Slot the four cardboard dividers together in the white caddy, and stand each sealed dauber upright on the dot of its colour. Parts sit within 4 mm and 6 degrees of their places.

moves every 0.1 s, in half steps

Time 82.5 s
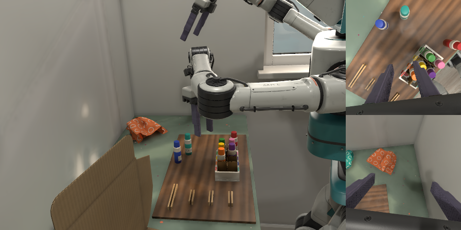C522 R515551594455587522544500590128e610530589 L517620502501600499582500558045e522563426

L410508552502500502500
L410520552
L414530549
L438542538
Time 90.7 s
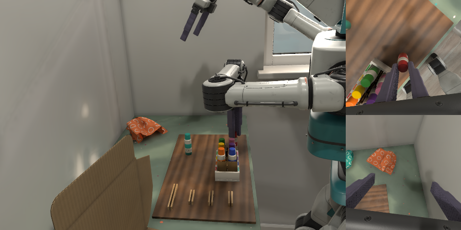C522 R515551594455587522544500590128e610530589 L552638526500600500582500557022e527571454

hold
hold
L500470500500500500496
L500438500
L498414496
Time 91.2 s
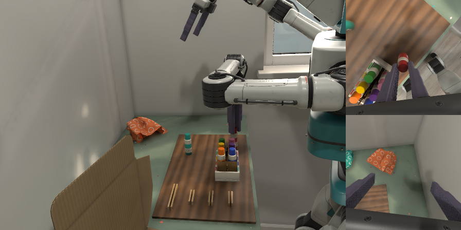C522 R515551594455587522544500590128e610530589 L552634526500600501582500557022e527567454

L496406488
L487412469
L476426447
L467448429
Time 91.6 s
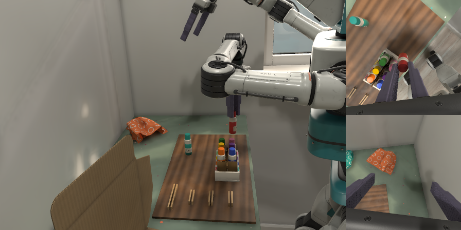C522 R515551594455587522544500590128e610530589 L549613519499600501582500558022e525558448

L463470416e483478415
L462488410e488476403
L460498408e494488402
L460506408
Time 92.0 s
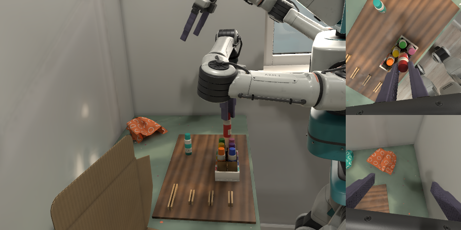C522 R515551594455587522544500590128e610530589 L540609500499600501582500558022e523554427

L461510412
L469514427
L478516447
L487510473
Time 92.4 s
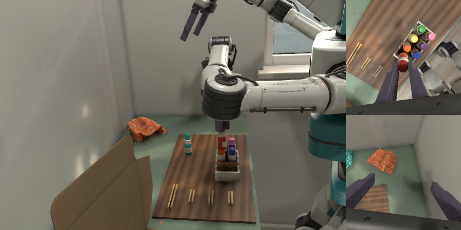C522 R515551594455587522544500590128e610530589 L534612484500600501582500557022e524558410

hold
L500500500
hold
L500504500
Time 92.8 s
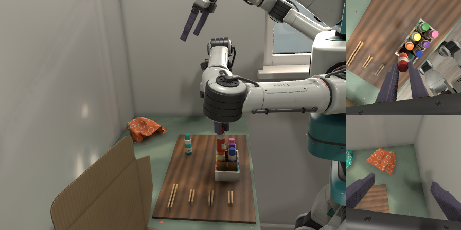C522 R515551594455587522544500590128e610530589 L533612483500600500582500558022e524558409

L500526500
L500554498
L498576498
L500584500
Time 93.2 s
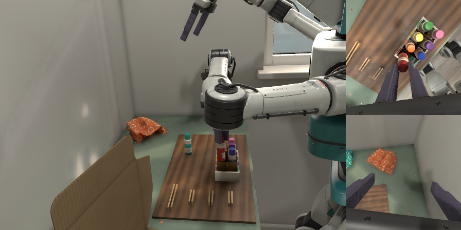C522 R515551594455587522544500590128e610530589 L533620483500600500582500558022e524563408

L500574500
L500556500e502522496
Re500500502 L500536500e502510496
L500522500500500500510
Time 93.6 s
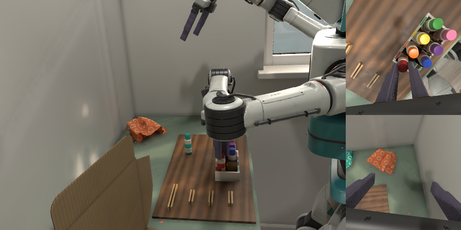C522 R515551594455587522544500590128e610530590 L533635483500600500582500557022e524569408

L500510500500500500508
hold
hold
hold
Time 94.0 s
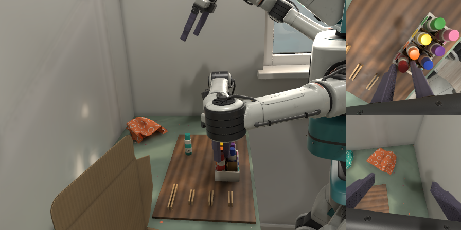C522 R515551594455587522544500590128e610530589 L533637483500600500582500557030e524569408

hold
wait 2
L500468500
L498436504500500500514
L489424520
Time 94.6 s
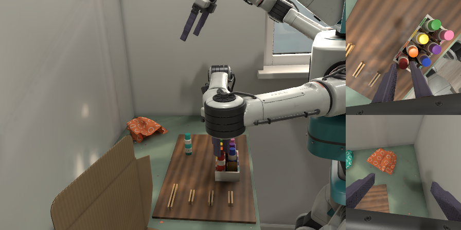C522 R515551594455587522544500590128e610530589 L533632483500600500582500557030e524566408

L480430539
L465456563
L455486580
L450500590
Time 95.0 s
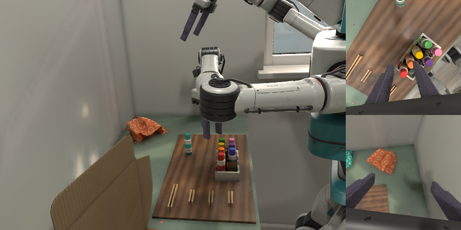C522 R515551594455587522544500590128e610530589 L527620493500600500582500557044e522562421

L448502592
L448502592
L448504590
L448516588
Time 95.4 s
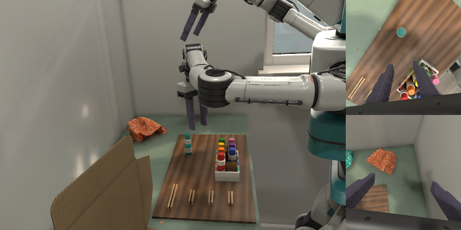C522 R515551594455587522544500590128e610530589 L516620513501600499582500557044e524561442

L453530580
L466546557
L481550531
L489534514
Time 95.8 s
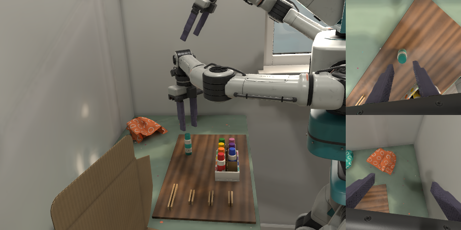C522 R515551594455587522544500590128e610530589 L508629529501600499582500557044e528565456

hold
hold
hold
L500522498
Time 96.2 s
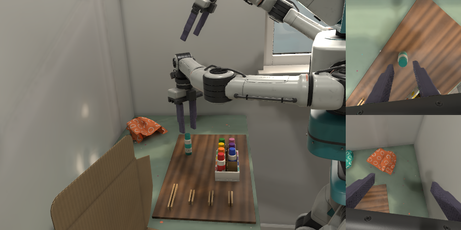C522 R515551594455587522544500590128e610530589 L507630529500600500582500557044e528565457

L500542498
L500542498
L500528500
L500514500
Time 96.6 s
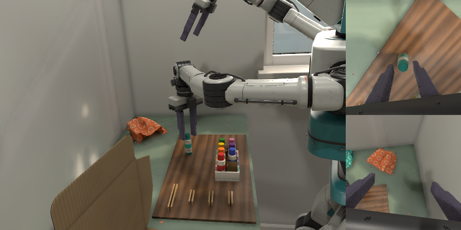C522 R515551594455587522544500590128e610530590 L507637529500600500582500557044e528569456

hold
hold
L500500500500500500474
hold
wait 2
